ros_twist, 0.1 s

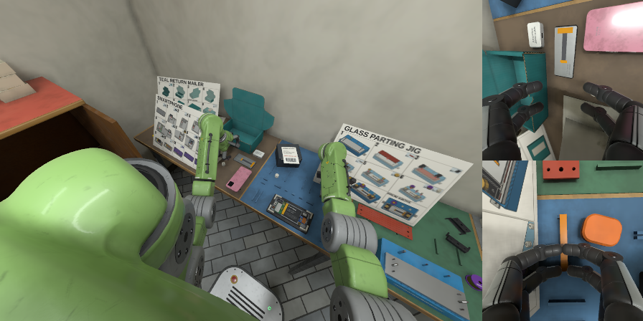R 633 -105 12, 0 -34 -94, -100 -1 0, 0, tips 18 -7 131, 18 7 131, -18 14 131, -18 -9 131. L 555 403 98, 44 0 -90, -90 0 -44, 59, tips 18 37 138, 18 -37 138, -18 -38 138, -18 38 138. Base. Camera 99 44 695, 54 35 -76, 54 -84 0

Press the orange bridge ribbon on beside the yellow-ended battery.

right_twist: {linear: {x: 0.000, y: 0.000, z: 0.000}, angular: {x: 0.00, y: 0.00, z: 0.00}}
right_gripper: {position: 0.000}
right_thumb: {thumb_x: 0.000, thumb_y: 0.000, thumb_z: 0.000}
right_index: {index_x: 0.000, index_y: -0.006, index_z: -0.024}
right_middle: {middle_x: 0.000, middle_y: -0.013, middle_z: -0.012}
right_ring: {ring_x: 0.000, ring_y: 0.013, ring_z: -0.016}
left_twist: {linear: {x: 0.000, y: 0.000, z: 0.000}, angular: {x: 0.00, y: 0.00, z: 0.00}}
left_gripper: {position: 0.059}
left_thumb: {thumb_x: 0.000, thumb_y: 0.000, thumb_z: 0.000}
left_index: {index_x: 0.000, index_y: 0.000, index_z: 0.000}
left_middle: {middle_x: 0.000, middle_y: 0.000, middle_z: 0.000}
left_ring: {ring_x: 0.000, ring_y: 0.000, ring_z: 0.000}
cmd_vel: {linear: {x: 0.000, y: 0.000}, angular: {z: 0.00}}
